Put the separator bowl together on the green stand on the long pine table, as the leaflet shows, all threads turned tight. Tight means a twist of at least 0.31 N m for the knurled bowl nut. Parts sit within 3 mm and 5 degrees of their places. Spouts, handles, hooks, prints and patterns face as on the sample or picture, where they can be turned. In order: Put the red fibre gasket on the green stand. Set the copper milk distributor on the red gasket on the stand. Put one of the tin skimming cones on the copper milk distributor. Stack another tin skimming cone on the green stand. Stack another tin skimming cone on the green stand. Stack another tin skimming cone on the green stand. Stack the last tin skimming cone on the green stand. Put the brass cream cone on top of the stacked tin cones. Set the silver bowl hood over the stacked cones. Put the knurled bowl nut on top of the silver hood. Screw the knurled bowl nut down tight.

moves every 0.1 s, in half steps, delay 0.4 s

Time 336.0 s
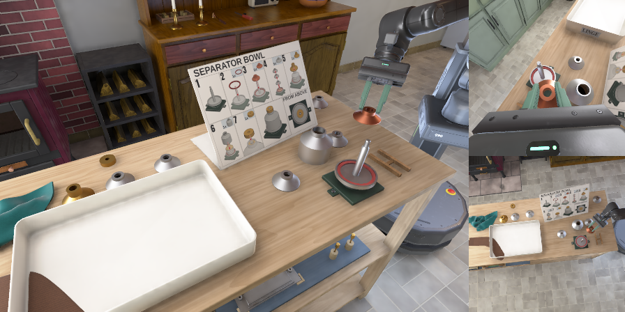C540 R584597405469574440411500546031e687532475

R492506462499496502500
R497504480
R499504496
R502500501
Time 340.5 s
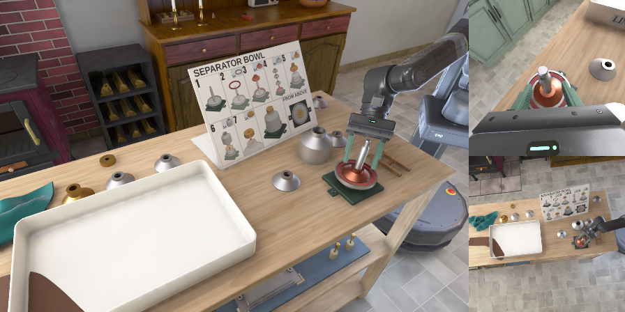C540 R581626390473573438408500540060e676546464

R513492591500510500500
R511500599499512502500
R510506603498512501500
R508508602498514501500
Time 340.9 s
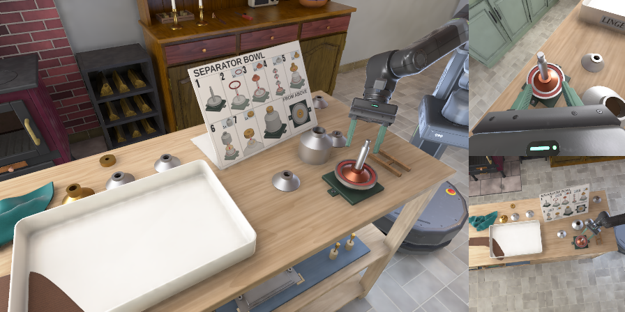C540 R584621403470572438410500543060e681537473

R508508596498514499500
R507510585500512500500
R502516565499510502500
R499520546499508502500
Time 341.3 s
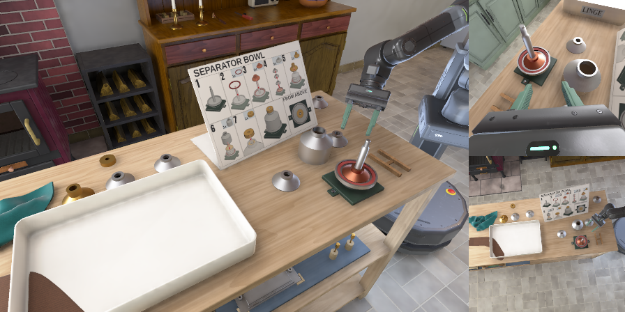C540 R586622425464571440414500551060e685531483

R499522525500506500500
R498522508
R498514499
R499508498
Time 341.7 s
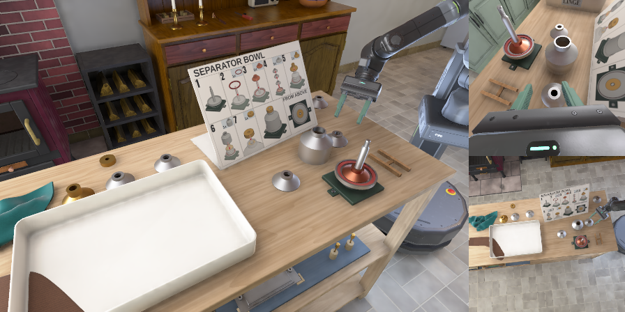C540 R586625441458570442419500558060e686529489

hold
hold
R502498501
hold
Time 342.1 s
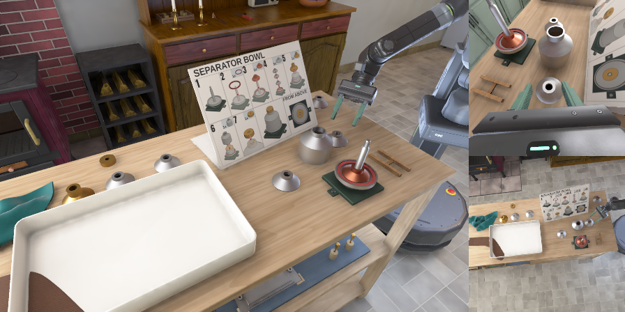C540 R585629443457570443420500560060e684530489

hold
R499504498
R495512494
R489522488
R485528485
R489528488
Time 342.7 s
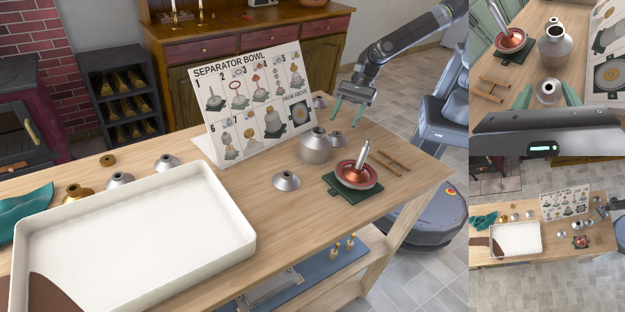C540 R585630443457570443420500560060e683530489

R494520492500500500466
R499512496
R501506498
R502502501
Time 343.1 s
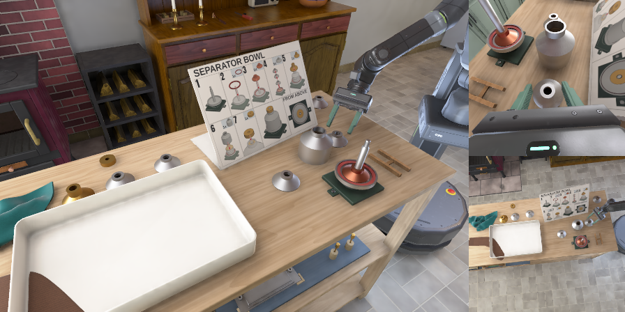C540 R582636440457570443420500560060e678534486

hold
hold
hold
R502498501500500500493
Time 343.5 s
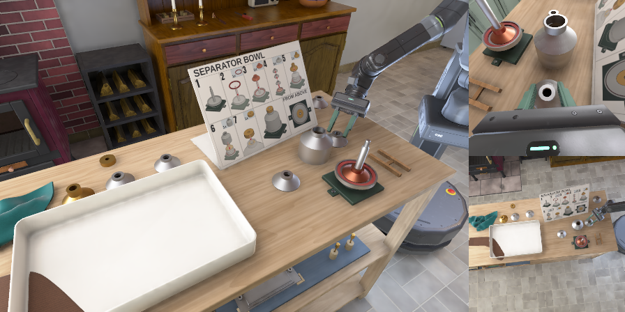C540 R581638439457570443420500560031e677535486

R502498501500500500504
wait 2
R502490501
R502480499
R503462490499498502500
R503448482
R501436467500496500500
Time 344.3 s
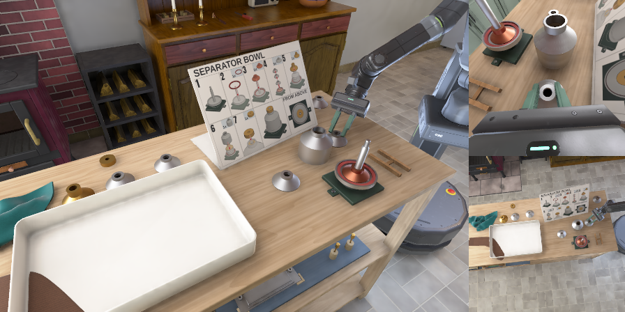C540 R581638439458570443420500560031e677535486

R499426454500492500500
R500422442500492500500
R500420435500492500500
R501420432500490500500
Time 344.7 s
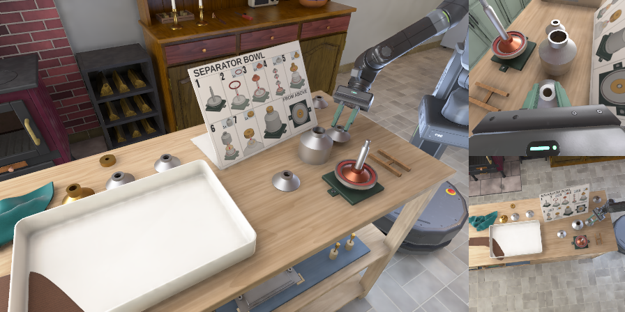C540 R581627435458570442419500558031e681532485

R501422434499490502500
R499426431499490502500
R500432429500490500500
R500446427498492499500
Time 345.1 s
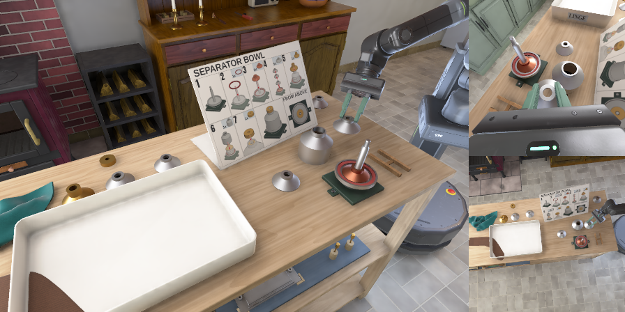C540 R581610421463571440415500553031e685531481

R501462425498492501500
R501482425499490502500
R500498429500490500500
R500504444498494499500
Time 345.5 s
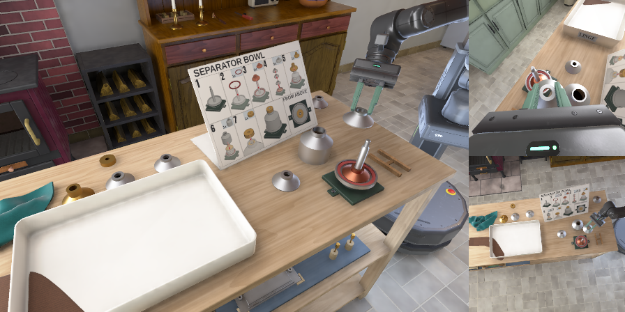C540 R580596405467571437412500547031e685533475

R501506461498496501500
R504506478
R503506490
hold
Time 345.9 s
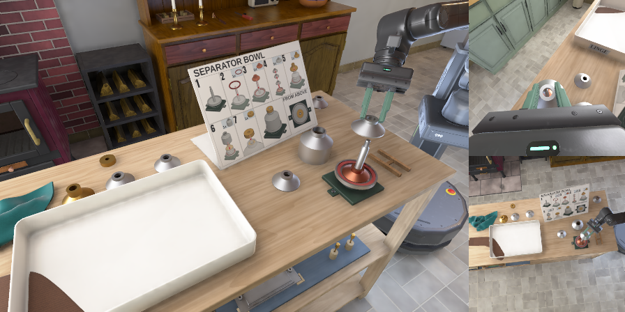C540 R579595390471571435409500541031e681540467

hold
R503498503
hold
hold
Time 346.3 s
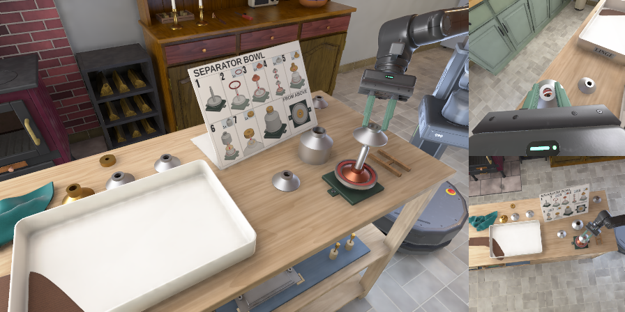C540 R579597387471570434408500540031e680541466

R502504501
R502512501
R504524501
R503530503
R503534503
R502536501
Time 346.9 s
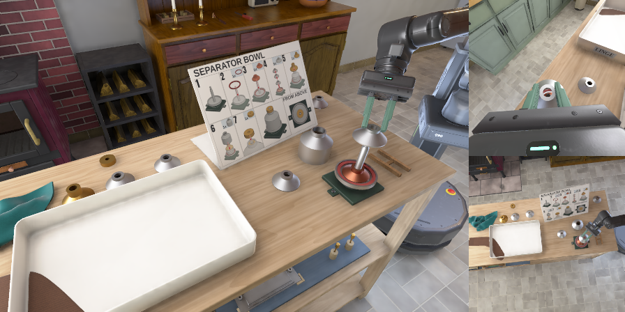C540 R579598387471570435408500540031e680541466

R502534501
R504534501
R503538503
R504546501
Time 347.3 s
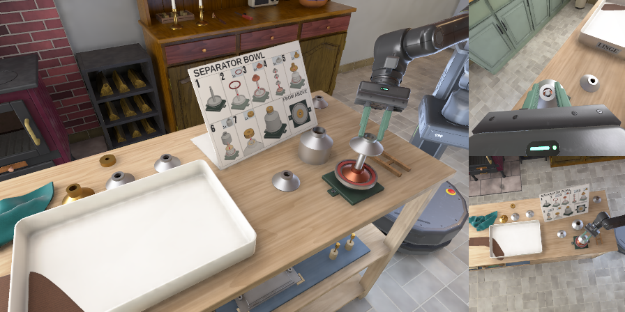C540 R579606387471570434408500540031e679542465

R504552501
R504552501
R501544502
R501532502502500499529
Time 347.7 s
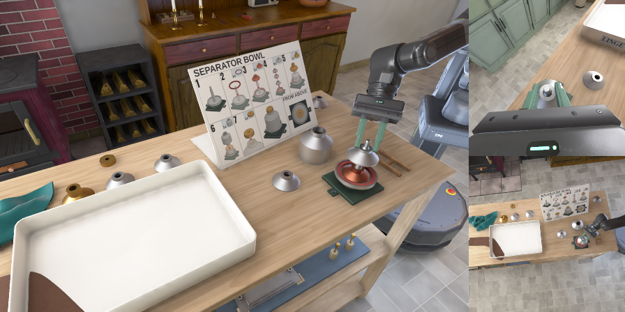C540 R579615387471570434408500540031e677544464

R504518501
R504508501
hold
hold
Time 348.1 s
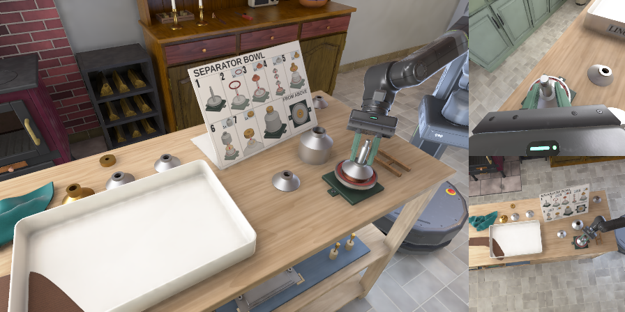C540 R579625387471570435408500540031e674547463

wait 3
R505494506
R507488510
R509478519
R513472527
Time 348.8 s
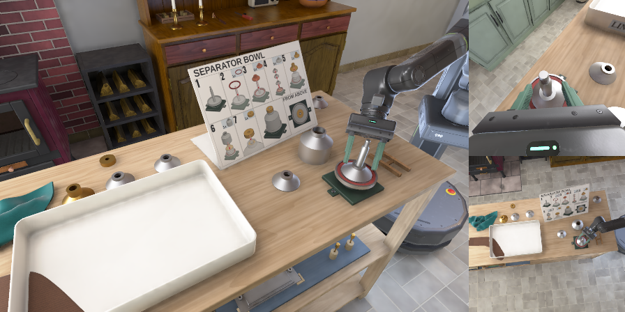C540 R580627387472571435408500540060e674548462

R515468540
R517468551500502500500
R515474565500504500500
R514482575500506500500
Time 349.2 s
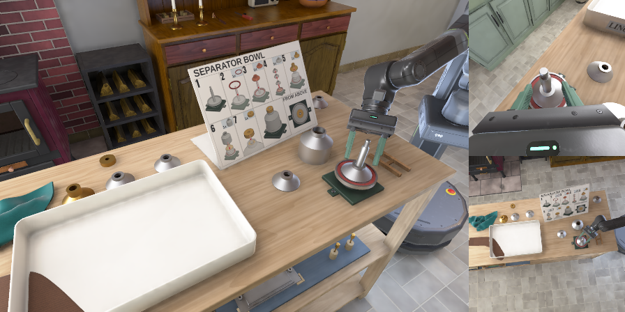C540 R581623391471570435408500540060e676544465

R509490584500510500500
R507496592500512500500
R506502595500512500500
R505504597500512500500
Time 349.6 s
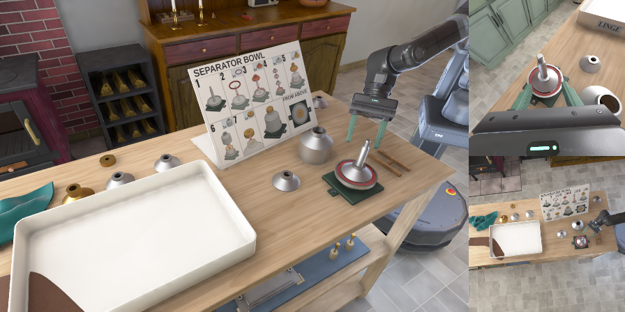C540 R584618404469570436410500543060e681537473

R505504597502514501500
R505504597502514499500
R505504597501514498500
R503504597500516500500
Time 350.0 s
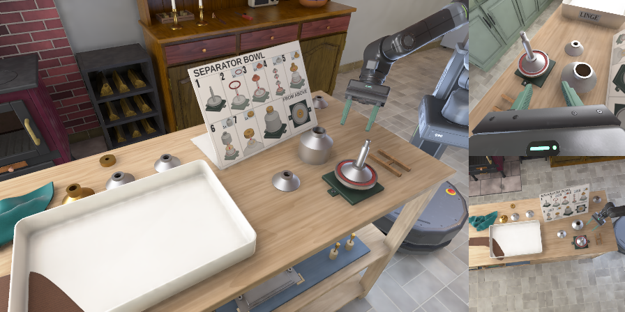C540 R585618425464570439414500551060e685531483

R503504597502516501500
R505504597502516501500
R505504597500516500500
R505504597500516500500
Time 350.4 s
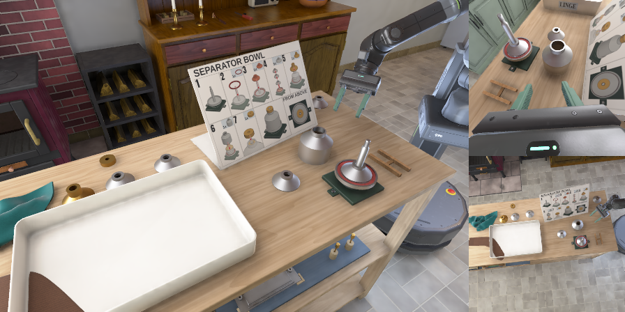C540 R585620447457570443420500561060e688527491

R505506597501518498500
R504504595501518498500
R504504595502518501500
R503506597502518501500
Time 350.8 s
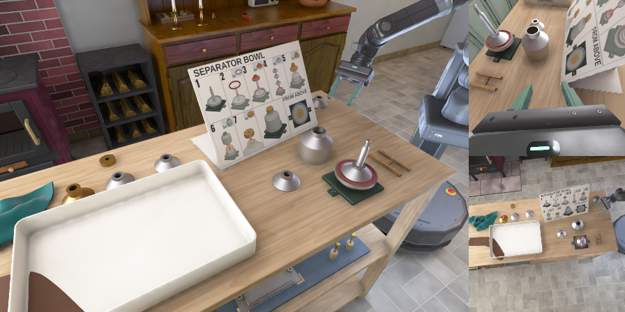C540 R586621468451571449428500570060e691524499

R503508590500516500500
R502510580500514500500
R499516560500512500500
R496520543502510501500
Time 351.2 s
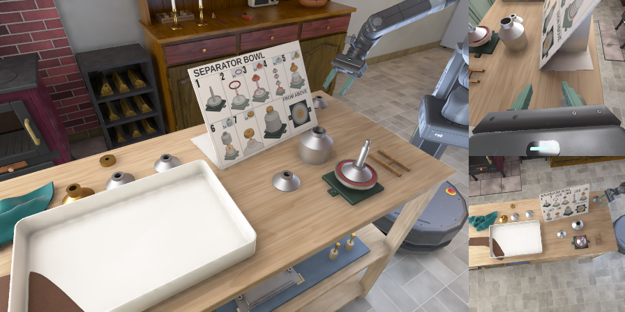C540 R587622489444571457439500579060e693523506

R493522523502506499500
R493520508
R496514501500502500500
R499508498
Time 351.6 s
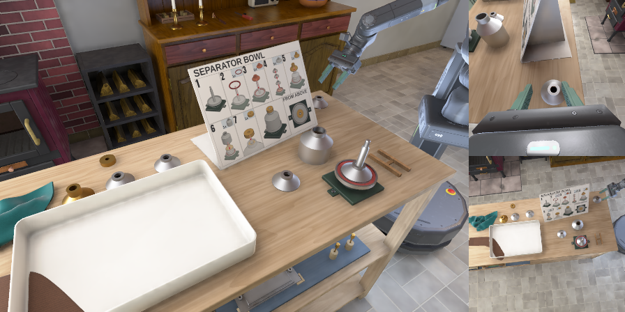C540 R586626503441571462446500584060e692524511

hold
R501500498
hold
hold
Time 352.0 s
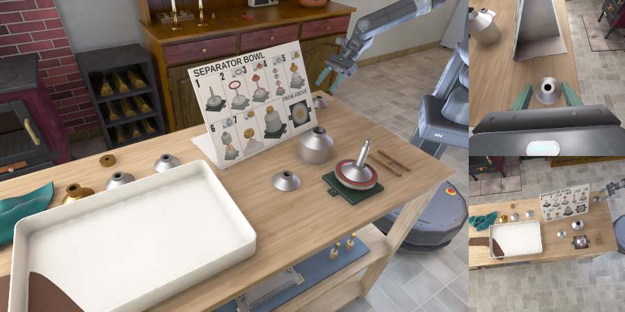C540 R585629505440571463448500585060e689525511

hold
hold
R501500498
R501500496
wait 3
R498504499
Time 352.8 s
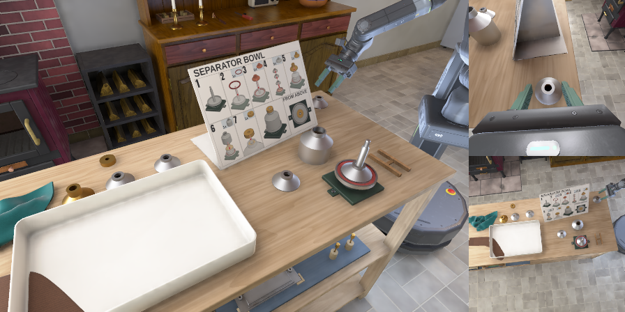C540 R584630504440571463447500585060e688525511

R493512496
R488522492
R484528489
R486528492
R492522493500500500467
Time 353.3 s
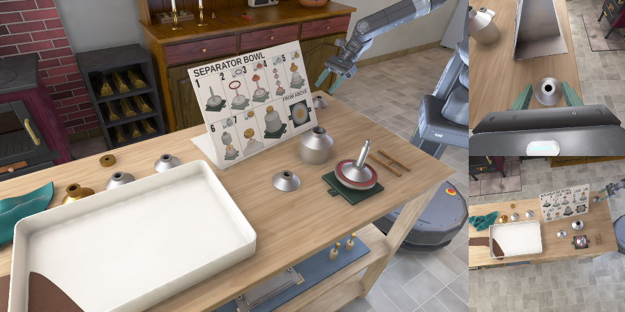C540 R583631504440571463447500585060e687526511

R497514497
R501506498
hold
hold
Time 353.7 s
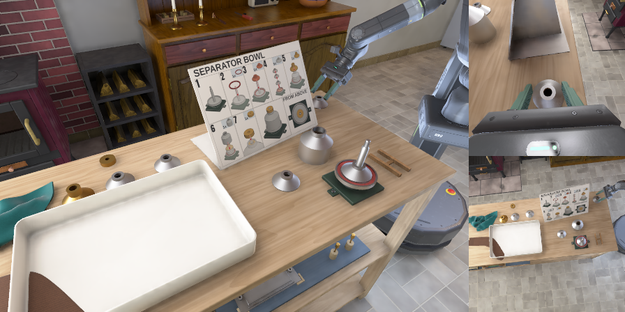C540 R580637502441572463447500585060e682529510

hold
hold
hold
R502492501500500500490
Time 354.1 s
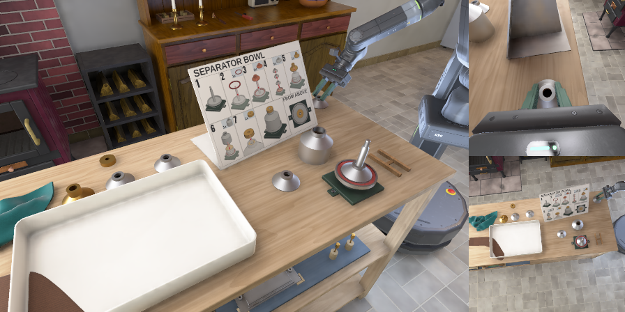C540 R580638502440571463447500585032e681530510

R502482499
R501470488499498502500
R501462475499496502500
R502454457500492500500
R501452438500488500500
R500454421500486500500
R501458409500484500500
